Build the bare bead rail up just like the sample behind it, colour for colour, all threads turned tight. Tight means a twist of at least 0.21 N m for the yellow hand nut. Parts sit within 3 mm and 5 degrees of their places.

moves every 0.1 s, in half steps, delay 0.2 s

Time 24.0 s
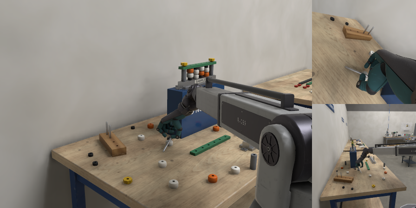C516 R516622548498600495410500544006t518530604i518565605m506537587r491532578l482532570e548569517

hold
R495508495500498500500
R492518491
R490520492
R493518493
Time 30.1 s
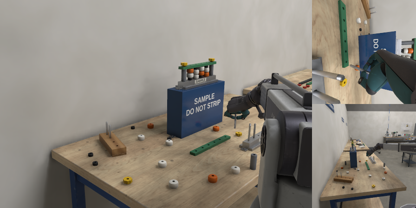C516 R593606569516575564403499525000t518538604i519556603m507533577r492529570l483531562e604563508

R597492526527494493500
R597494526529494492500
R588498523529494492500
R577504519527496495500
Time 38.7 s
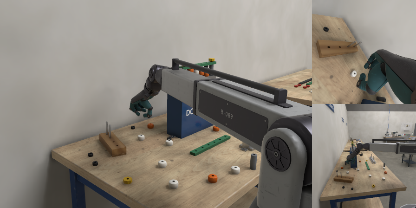C516 R485600555513597519417500555004t518531604i518564605m506536587r492532578l482532570e514550510

R402508501484508513500
R417510502486508513500
R443514501488508511500
R469516500491504508500
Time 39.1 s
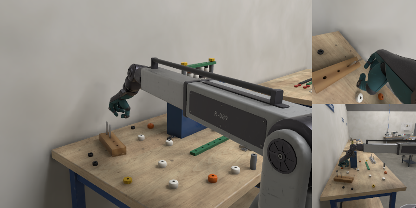C516 R463601555505600507420500561004t518531604i518564605m506536587r492532578l482532570e496551515

R488510500497502505500
hold
hold
hold
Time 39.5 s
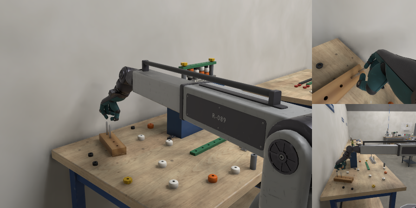C516 R454604554500600500423500564004t518531604i518564605m506536587r492532578l482532570e490553518

hold
R500500502
R502502502
hold
hold
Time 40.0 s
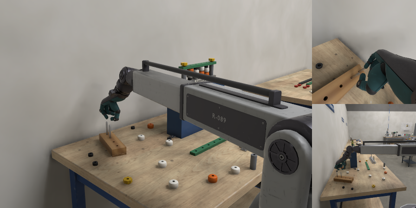C516 R454604555500600500423500564004t518531604i518564605m506536587r492532578l482532570e490553518

hold
R498512500
R498524500
R498532500
R498536500t500502500i500498500
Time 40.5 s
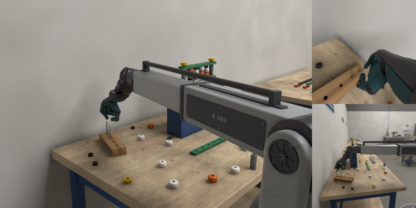C516 R454605555500600500423500564004t518531604i518564605m506536587r492532578l482532570e491554518

R498532498t500505500i501495499
R498522498
R500512500i501495499
Rt500502500i501495499
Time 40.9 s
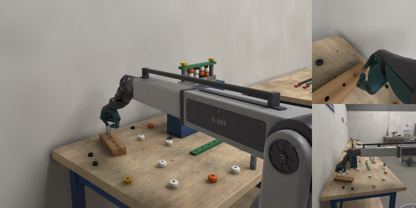C516 R454612555500600500423500564002t518532604i518563605m506536587r492532578l482532570e490561518

Ri500495499
Rt500502500i500495499
Rt500500499i500499499
Rt501503497i501497497m500499496r500499496l501499497
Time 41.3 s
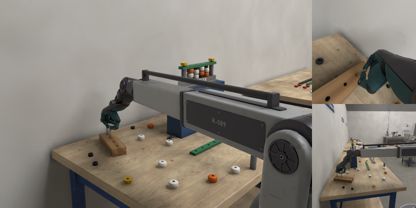C516 R454614555500600500423500564000t518536604i519557604m506536587r492532578l482532570e491562518

Rm500498496
Rt501505498i501496498m500498496r500499496l502499496
Rt500503499m500498496r500499496l502499496
Rm500498496r500499496
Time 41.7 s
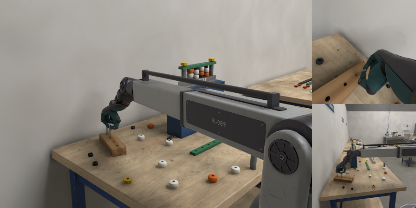C516 R454614555500600500423500564000t518537603i520556603m506536585r492531577l482532569e491562518

R498498500m500499496r500499496l501499496
R498488500m501499496r500499496l501500497
R500476500m501499496r500499496
R500466500m500499496r500499496l501500498
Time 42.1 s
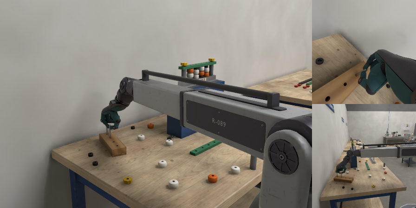C516 R454614555500600500423500564000t518537604i520556604m506533579r492530572l483530564e490562518

R504460499
R524464497m500500497r500500496l500501499
R550474496
R575478496
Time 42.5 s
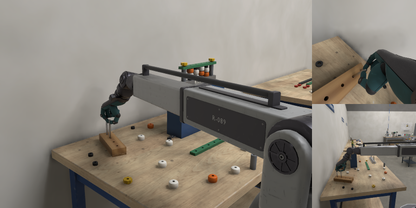C516 R454608555500600500423499564000t518537604i520556604m507532575r492529569l484530561e491556518

R592480492
R602484492
R604488492r499500497l501500500
R604490492
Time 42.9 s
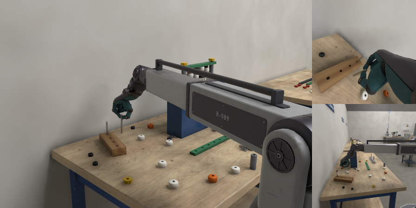C516 R470602553499600501423499564000t518537604i520556604m507532573r492529567l483531559e505551516

R602490492
R602492492
R602492492
R600494492498502498500
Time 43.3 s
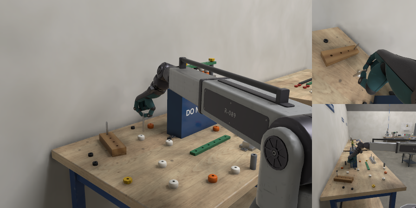C516 R493599552499600501423499564000t518537604i520556604m507532573r492529566l483531558e525549513

R601496494
R602498498500500498500
R602498502
R601498507
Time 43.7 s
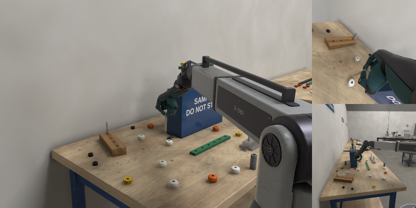C516 R516598550499600500424499564000t518537604i520556604m507532573r492529566l483531558e545548510

R600498511
R599500517
R598498523
R597498528
